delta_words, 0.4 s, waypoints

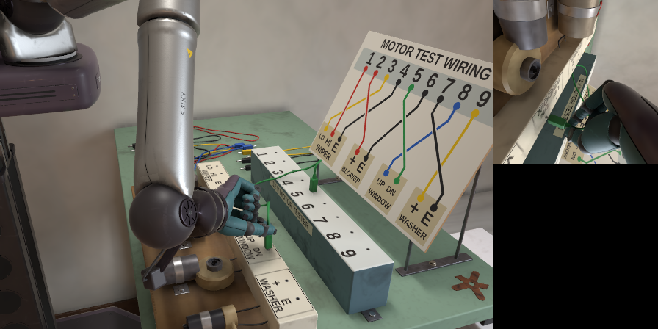R 33 390 589, 83 50 26, -31 2 95, 0, tips 15 39 124, 16 53 126, 7 43 70, -10 40 62, -21 39 56. Base. Camera 489, 0 43 90, 100 0 0

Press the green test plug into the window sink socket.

R down 7 near 1t501507498i502491497m500500496r500500496l500501497 B500500500
